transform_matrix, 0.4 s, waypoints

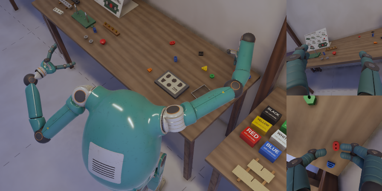R 635 -411 45, -3 10 -99, 99 15 -2, 31, tips 0 -26 129, 12 21 131, -12 21 131. L 262 499 220, 96 -27 -7, -27 -89 -36, 126, tips 0 75 145, 12 -74 147, -12 -74 147. Base. Camera -547 -493 1445, 48 30 -82, 41 -91 -10
right matrix: -0.145 0.989 -0.031 0.635 0.984 0.148 0.102 -0.411 0.105 -0.016 -0.994 0.045; gripper: 0.031; thumb: 0.000 -0.026 0.129; index: 0.012 0.021 0.131; middle: -0.012 0.021 0.131
left matrix: -0.032 -0.272 0.962 0.262 -0.360 -0.894 -0.265 0.499 0.932 -0.355 -0.070 0.220; gripper: 0.126; thumb: 0.000 0.075 0.145; index: 0.012 -0.074 0.147; middle: -0.012 -0.074 0.147
base: 0.000 0.000 0.000

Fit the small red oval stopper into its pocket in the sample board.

right matrix: -0.139 0.990 -0.012 0.639 0.990 0.139 0.009 -0.416 0.011 -0.011 -1.000 0.036; gripper: 0.026; thumb: 0.000 -0.023 0.129; index: 0.012 0.021 0.130; middle: -0.012 0.021 0.130
left matrix: -0.032 -0.272 0.962 0.262 -0.360 -0.894 -0.265 0.499 0.932 -0.355 -0.069 0.221
